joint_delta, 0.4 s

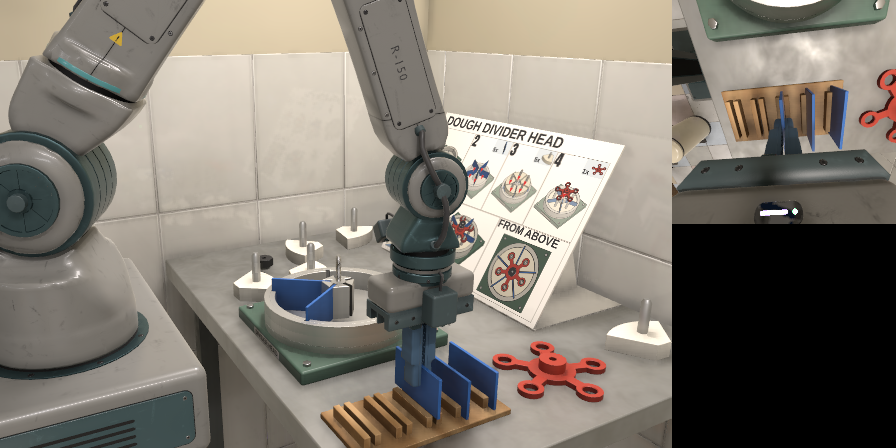R joints 23 30 4 131 -6 19 -104, 413 -125 878, 0 0 -100, 100 -1 0, 3. Torso joints 561. Base. Camera 23 -659 1257, 45 84 -30, 88 -47 0

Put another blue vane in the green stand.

R403404489504538591588497 B500500500
